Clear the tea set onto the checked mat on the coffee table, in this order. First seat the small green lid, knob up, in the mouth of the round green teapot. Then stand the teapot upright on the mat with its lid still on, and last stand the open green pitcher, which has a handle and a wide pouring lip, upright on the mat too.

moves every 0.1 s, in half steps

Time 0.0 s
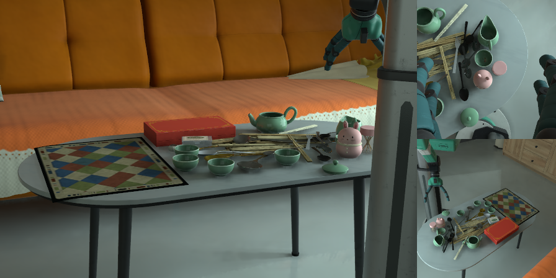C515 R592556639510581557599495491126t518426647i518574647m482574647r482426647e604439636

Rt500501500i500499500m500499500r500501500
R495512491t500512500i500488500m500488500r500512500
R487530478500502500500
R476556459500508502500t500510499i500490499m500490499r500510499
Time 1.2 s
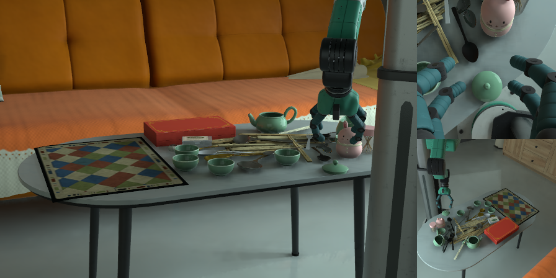C515 R577598613516582554596500471064t518455646i518535647m482535647r482465647e586498635

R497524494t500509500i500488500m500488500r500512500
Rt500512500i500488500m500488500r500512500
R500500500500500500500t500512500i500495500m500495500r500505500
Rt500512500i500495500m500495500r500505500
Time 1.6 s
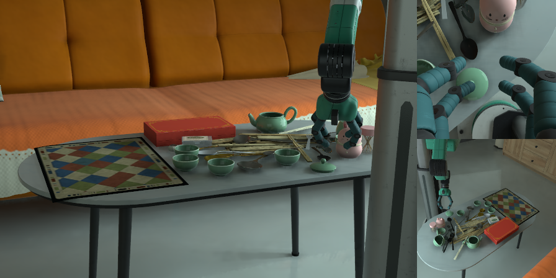C515 R577600613517583554596500470039t518469647i518524647m482524647r482476647e583500635

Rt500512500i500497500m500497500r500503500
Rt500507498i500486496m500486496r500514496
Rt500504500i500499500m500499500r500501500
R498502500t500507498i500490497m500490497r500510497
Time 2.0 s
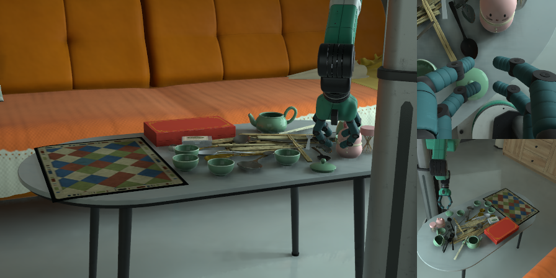C515 R577600613517583554596500470022t518479646i518517645m482517645r482483645e583500635

R487508506t500499501i500504502m500504502r500496502
R475514510t500499501i500504501m500504501r500496501
R465516513
R467516513
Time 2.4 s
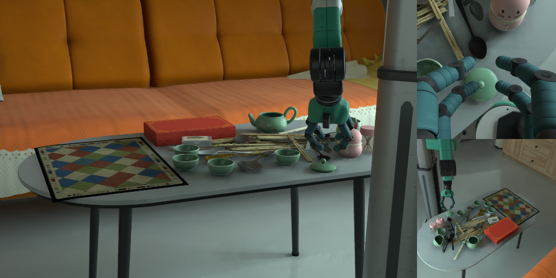C515 R572602615517583554596500471025t518479647i518520646m482520646r482480646e570501637

R479510509
hold
hold
R500502500
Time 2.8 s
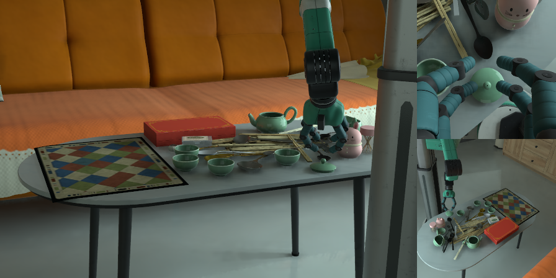C515 R570603615517583554596500470025t518479647i518520646m482520646r482480646e562501638

R500518500
R500534500
R500536498
R500528500
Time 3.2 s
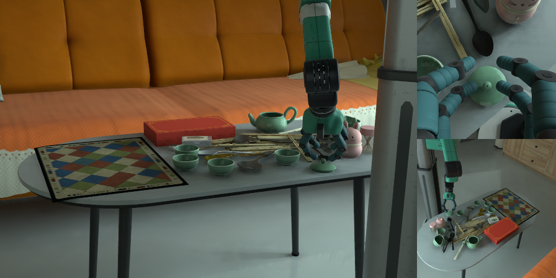C515 R570609615517583554596500470025t518479647i518520646m482520646r482480646e562504636

R500516500
hold
hold
Rt500505500i500496500m500496500r500504500
hold
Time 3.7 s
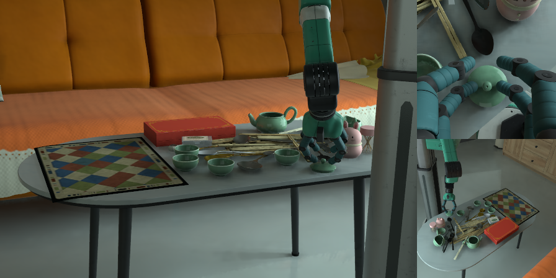C515 R570611615517583554596500470024t518480647i518520646m482520646r482480646e562505636

Rt500505500i500496500m500496500r500504500
Rt500505500i500496500m500495500r500505500
Rt500505500i500496500
Rt500505500i500496500m500495500r500505500
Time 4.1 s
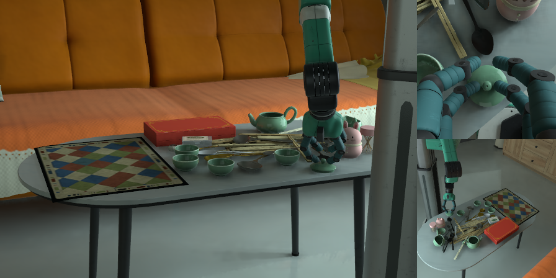C515 R570610615517583554596500470011t518487647i518515646m482517647r482483647e562505636

Rt500505500i500496500m500495500r500505500
Rt500505500i500496500m500495500r500505500
Rt500505500i500496500m500494500r500506500
Rt500504500i500495500m500494499r500506499
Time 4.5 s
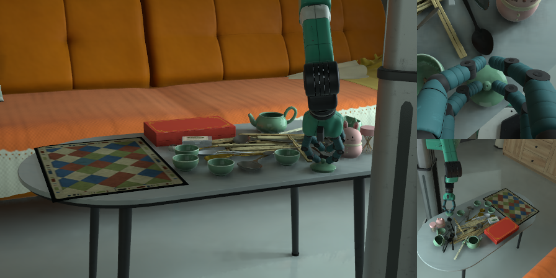C515 R570610615517583554596500470001t518493647i518510646m482514647r482486647e562505636

R500500500t500503500i500495500m500499499r500501499
R500486502i500495500r500501499
R499466506t500503498i500496498m500493497r500506497
R491442525500504500500t500504497i500496497m500492497r500508497
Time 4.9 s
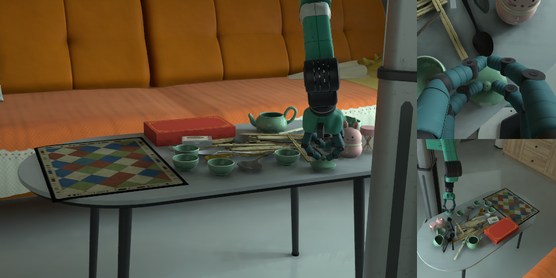C515 R570607616517583553596500471000t518495647i518508647m482514647r482487647e562503637

R483430551500508500500t500504498i500496497m500492498r500508498
R471440583500518500500
R464458604500528500500
R458470617500534500500
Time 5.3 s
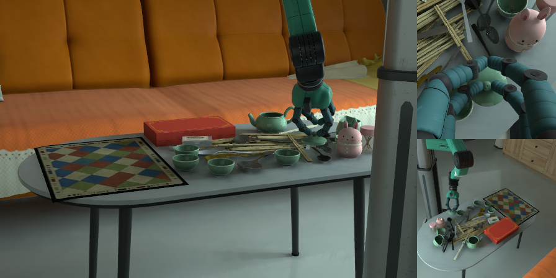C515 R565595631523583551591500460000t518495646i518508646m482513647r482488647e545483644

R459474621500538498500
R457476623500540498500
R455478622500540500500
R458478615500536500500
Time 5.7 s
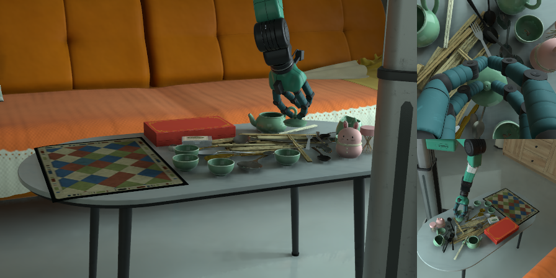C515 R557591655536582543577500436000t518495646i518508646m482513647r482488647e530465644

R461480611500530500500i500496498
R468484589500522500500
R476488562500512502500t500502498
R488492532500506502500
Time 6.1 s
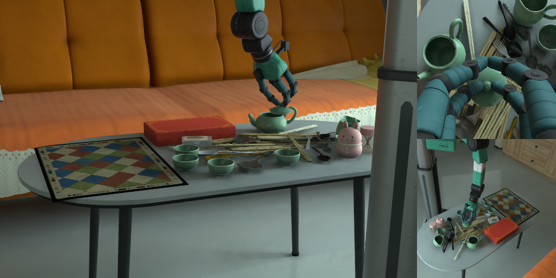C515 R551587674542583537566500425000t518495646i518508646m482513647r482488647e527460644

R498496512
hold
Rt500503499
R500500500
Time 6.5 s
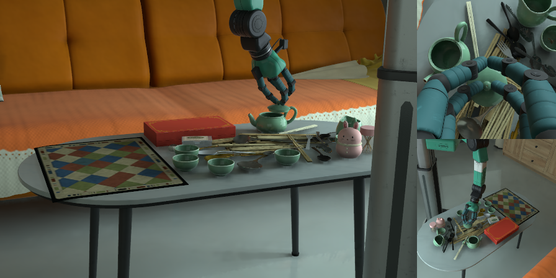C515 R551587675542583537565500424000t518495646i518508646m482513647r482488647e527460644

R500502512
R497502535i500497499
R495504567
R492508598500498500500t500502499
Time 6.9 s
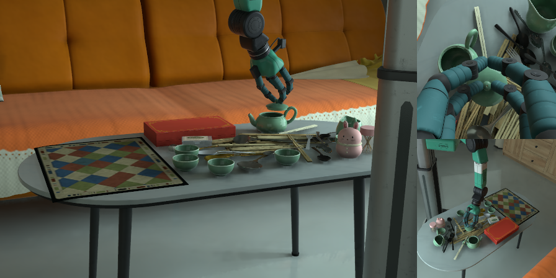C515 R550587685542583537565500424000t518495646i518508646m482513647r482488647e528461644

R491518606
R492528598500498500500
R493538568
R495540533
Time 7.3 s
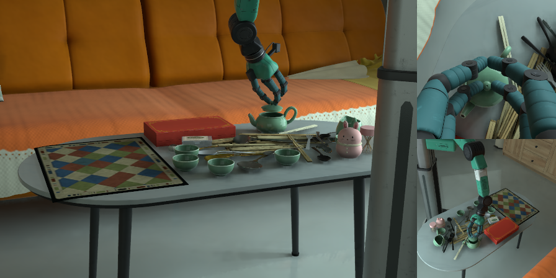C515 R549594702542583536566500425000t518495646i518508646m482513647r482488647e532474644

R499536508
R500528500
R500518500
R500510500
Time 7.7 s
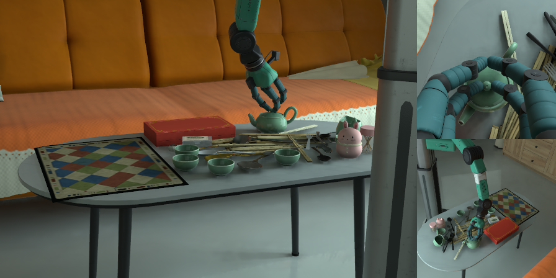C515 R548598702542583537566500425000t518495646i518508646m482513647r482488647e532481642

hold
R500502500
hold
Ri500497499m500494498r500506498
Rt500488503i500511503m500506501r500493501
R500500500t500461505i500537505m500531503r500468503
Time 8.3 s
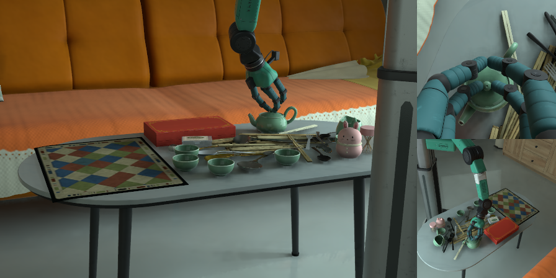C515 R548598702542583537566500425001t518493646i518509646m482514647r482487647e533481642

R498496498t500448502i500553501m500548500r500452500
R495496495i500544497m500547497r500458497
R493498493502500498500t500476496m500526496r500475496
R493506493
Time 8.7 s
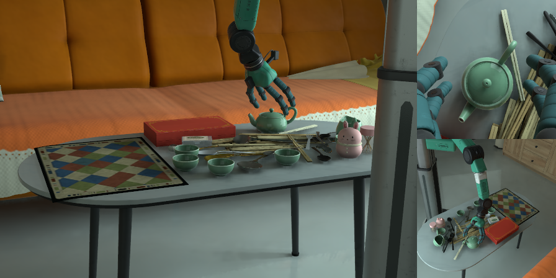C515 R548598701542583537566500425103t518441648i518560648m482562647r482440647e532480642

R493518495t500495498i500503499
R495532497
R497544496
R500546498
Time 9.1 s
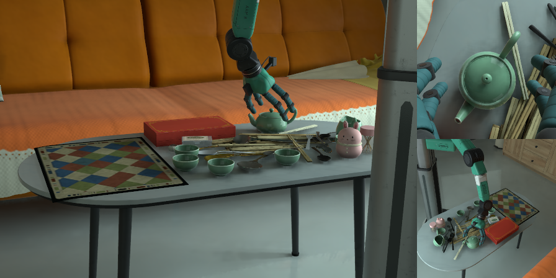C515 R547604701543582537566500425111t518436647i518563647m482564647r482437647e531487640

R500538500
R500526500
R500514500
hold
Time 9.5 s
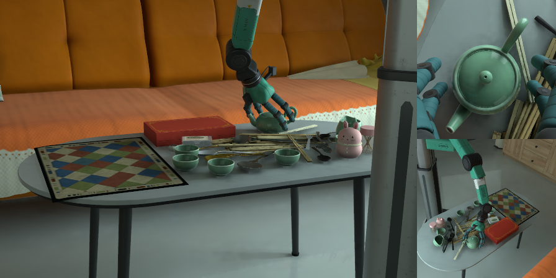C515 R547610700543582537566500425111t518436647i518563647m482564647r482437647e532495637

hold
hold
Rt500515500i500488500m500488500r500511500
Rr500512500
Ri500488500m500488500r500511500
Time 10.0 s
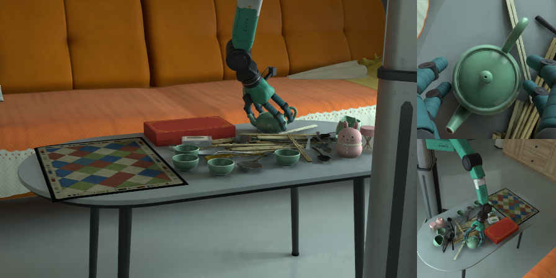C515 R547610700543582537566500425090t518448647i518555647m482555647r482445647e532495637

Ri500488500m500488500r500511500
Ri500488500m500488500r500499500
Rt500503500i500488500m500501500r500499500
Rt500506500i500495500
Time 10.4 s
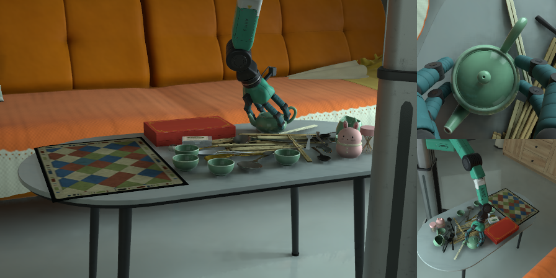C515 R547610700543582537566500425073t518452647i518541647m482549647r482446647e532495637

Rt500508500i500499500r500501500
Rt500501500i500493499m500493500r500507500
Rt500508500i500479497m500478499r500522500
Rt500517498i500466492m500465495r500535497
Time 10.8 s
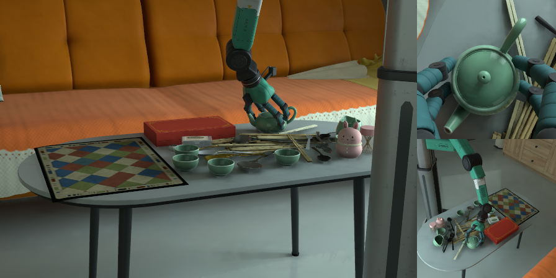C515 R547610700543582538566500425066t519456647i518538646m482547647r482447646e532495637

Rt500521497i500465490m500464494r500539495
R498494500r500540495
R498482500i500468491
R500466500r500538495
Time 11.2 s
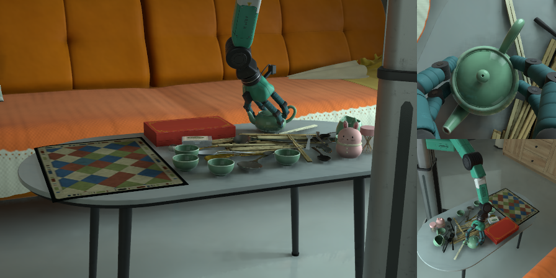C515 R546607700543582538566500425060t519459646i518535646m482546647r482447646e532493638

R502448500
R500438502
R500442500
R500460498
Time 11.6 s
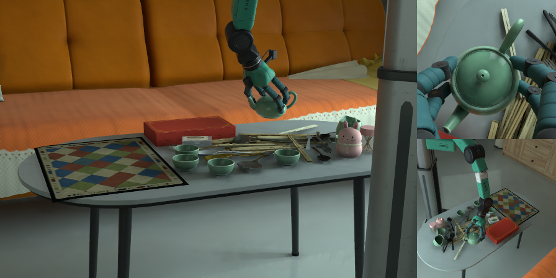C515 R547596700543582538566500425060t520459646i518535646m482546647r482447646e530480642

hold
R500496500
hold
hold
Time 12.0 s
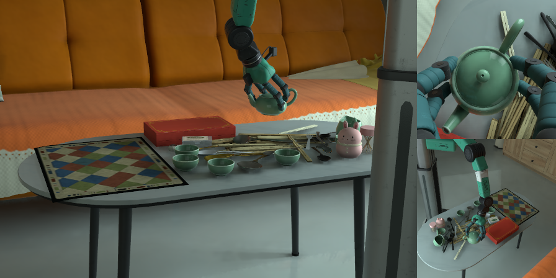C515 R547595700543582538566500425060t520459646i518535646m482546647r482447646e530477643

R482498490500496500500
R461498481500490500500
R431498469502482500500
R411500458500474500500
